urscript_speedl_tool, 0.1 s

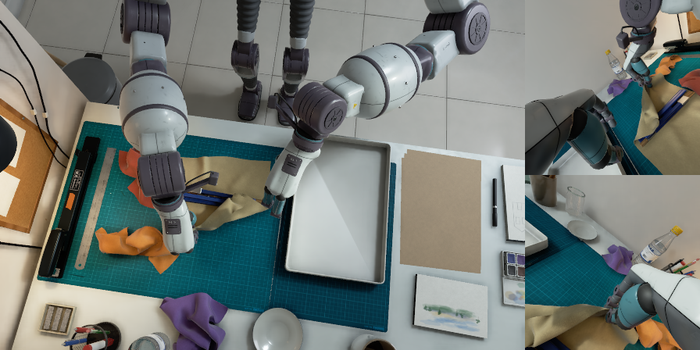R -174 974 147, 0 99 17, -3 16 -99, 0, tips 21 47 154, 32 63 155, 5 60 154. L 46 909 233, -4 99 -10, 39 10 91, 40, tips 21 -28 153, 30 -88 154, 6 -89 155. Base. Camera 1038, 1 96 29, 100 -1 0

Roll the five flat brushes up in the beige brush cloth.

speedl(in_tool([-0.005, 0.050, 0.022, 0.06, 0.03, 0.08]), a=5) # right
rq_move(255) # right
set_thumb([0.000, 0.000, 0.000]) # right
set_index([0.000, 0.000, 0.000]) # right
set_middle([0.000, 0.000, 0.000]) # right
speedl(in_tool([0.000, 0.000, 0.000, 0.00, 0.00, 0.00]), a=5) # left
rq_move(168) # left
set_thumb([0.000, 0.000, 0.000]) # left
set_index([0.000, 0.000, 0.000]) # left
set_middle([0.000, 0.000, 0.000]) # left
set_base([0.000, 0.000, 0.00])
